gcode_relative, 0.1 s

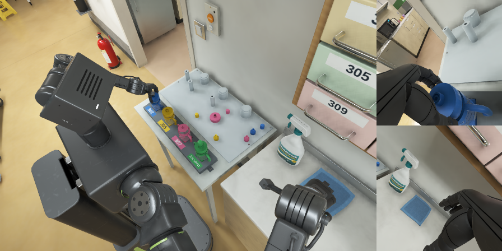R 376 -426 389, 0 0 -100, 100 0 0, 81, tips 13 -10 103, 18 89 104, 3 90 105, -11 90 102, -24 88 86. L 367 440 100, 0 0 -100, -79 -61 0, 55, tips 13 -3 105, 20 -70 105, 5 -70 106, -9 -34 56, -18 -33 50. Base. Camera 101 -452 1009, 26 54 -80, 79 -60 -15

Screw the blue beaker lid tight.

T2 G91 G1 X-0.5 Y0.1 Z-0.2 A0.0 B0.1 C-9.9 S36.2
T2 M100 (thumb) 0.7 -11.4 -3.4
T2 M100 (index) -0.1 5.8 -1.0
T2 M100 (middle) -0.1 5.4 -1.5
T2 M100 (ring) 0.0 0.0 -1.0
